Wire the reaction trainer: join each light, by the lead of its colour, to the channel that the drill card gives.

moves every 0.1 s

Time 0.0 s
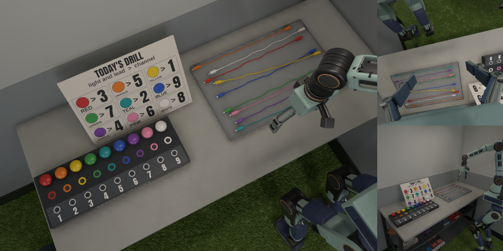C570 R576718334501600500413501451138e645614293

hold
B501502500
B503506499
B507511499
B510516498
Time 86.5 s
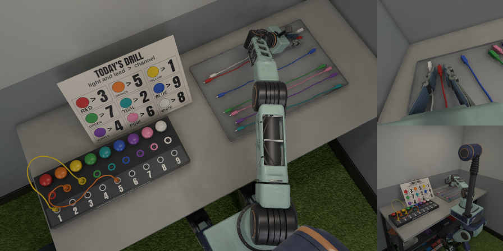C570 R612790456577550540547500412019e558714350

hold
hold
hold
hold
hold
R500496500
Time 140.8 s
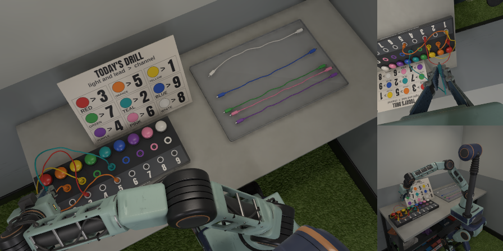C570 R399732280475583550410500455011e498651267

R501553490508500504500
R501552491508500504500
R500551493508500504500
R499547496506500503500
R499541500504500502500
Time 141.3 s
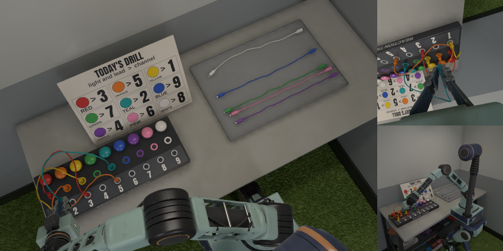C570 R399760276469572562410500456011e488660260

R499533502
R499522503501500501500
R499513502
R499506501
hold
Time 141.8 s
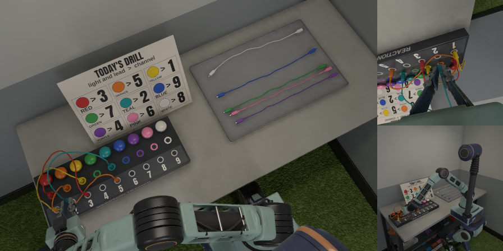C570 R398771277468570564410500456011e484665258

hold
hold
hold
hold
hold
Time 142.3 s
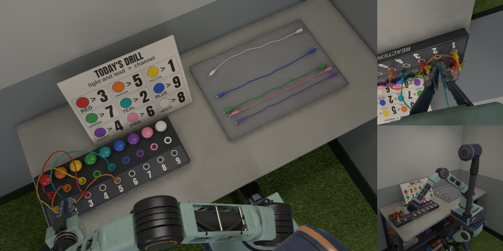C570 R398771277468570563410499456011e484665258

hold
hold
hold
hold
R500503501
R499508502
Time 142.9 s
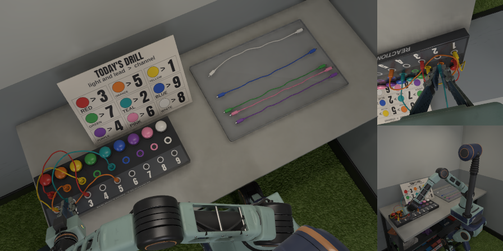C570 R398772278468570563410499456011e483665258

R500512500
R502513496
R504509492
R505503491
R502500496
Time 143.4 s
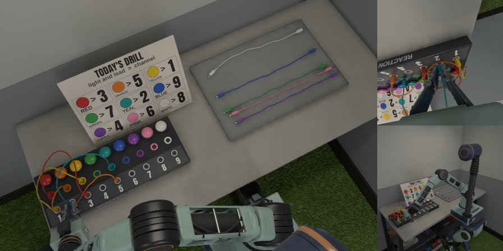C570 R399776275468570564410499455011e482667256

R499500502
R497500506
R496500506
R498502504
R499504502
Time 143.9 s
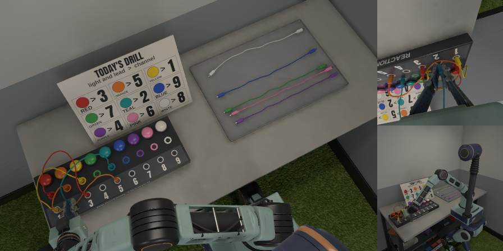C570 R398776277468570563410499456011e481668257

R500507500
R500511500
R500514500
R500516500
R500515500
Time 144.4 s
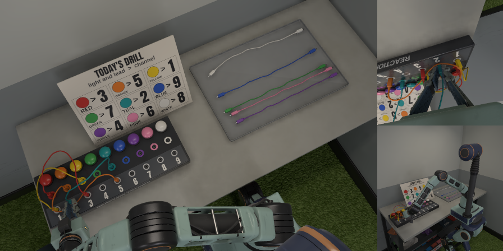C570 R398779277467569565410499456011e480670256

hold
hold
R500512501
hold
hold
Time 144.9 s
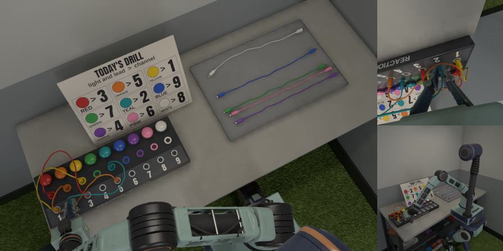C570 R398779277467569565410499456011e480670255

R500506501
R500501501
R500500500
R500500500
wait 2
R500500500500500499515
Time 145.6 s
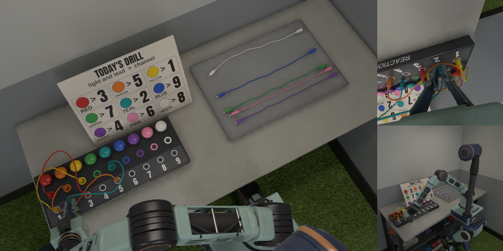C570 R398779277468570564410499456011e480669256

hold
hold
hold
hold
hold
R501498499
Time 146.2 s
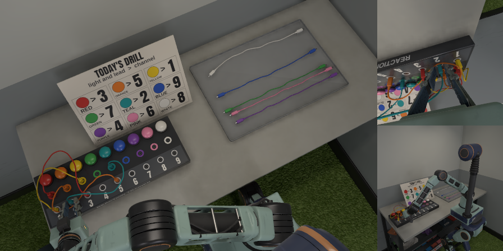C570 R398779277469570564410500456026e480670256

R502495497
R503490493e505493502
R505482489
R505474490499500500500
R505468494498500500500
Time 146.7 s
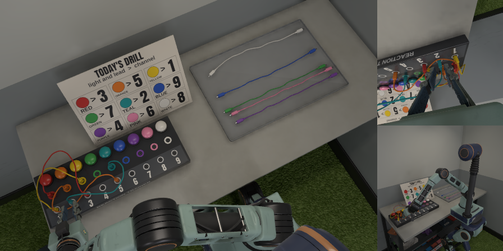C570 R400771273468571563411500455026e484664257

R503463504497500499500
R501459514496500497500
R499457523494500497500
R499456527493499497500
R499456529493499496500
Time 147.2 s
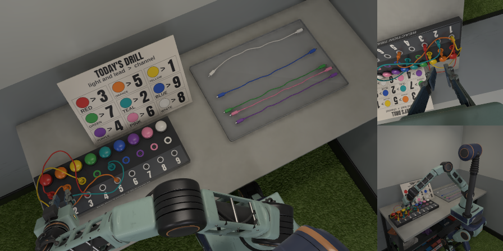C570 R401748281471578556411499454026e496653265

R498456529494499496500
R498457529494499497500
R500456530493500497500
R504462529493499496500
R511473527494497496500
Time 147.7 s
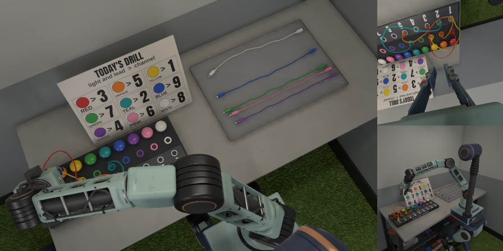C570 R401725297476586544412500453026e503648275

R521486525494495497500
R533499523493493496500e530487516
R540509522493492496500e534486514
R544514522494491496500
R545515521494491495500
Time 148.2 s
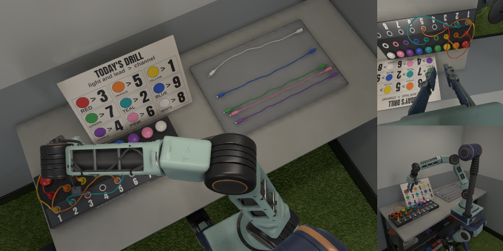C570 R418725311478593530419499441026e520641282

R545516521494491494500
R546517522494491494500
R546516521494491494500
R546516521494491494500
R546517522494491493500
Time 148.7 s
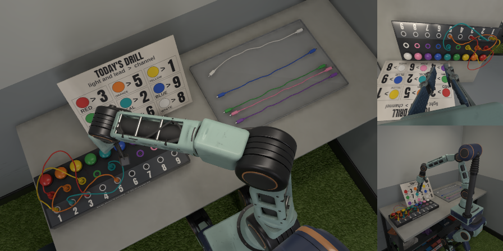C570 R444734322483597516430500428026e534637283

R546517522495491493500
R545516521495491493500
R546516521495491493500
R547516522495491493500
R547517522496491493500
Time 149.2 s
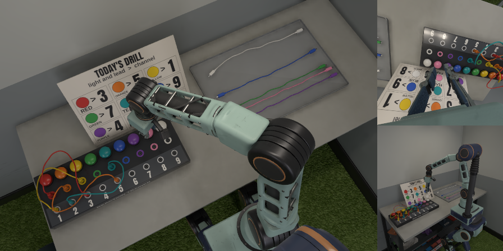C570 R469743335493600504444499417026e540637287

R546516522496491492500e509504516
R546516522496491492500
R547516522497491492500
R547517521497491492500
R546517521497491492500
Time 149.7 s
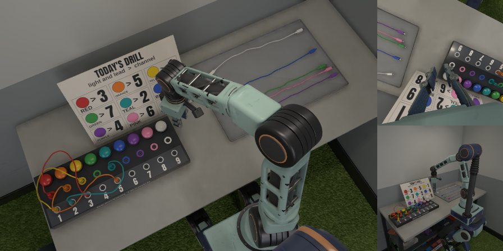C570 R494752347507600497459500409026e544639296

R546516522497491492500
R547516522498490492500
R547516522498490492500
R546516522498491492500
R546516522499491491500
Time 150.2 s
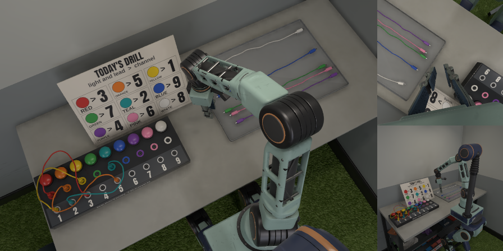C570 R520761360522597494477499403026e548644305

R546516522500491491500e508510516
R545515522500491492500
R546516522499491492500
R546515522500491491500
R547515522500491491500
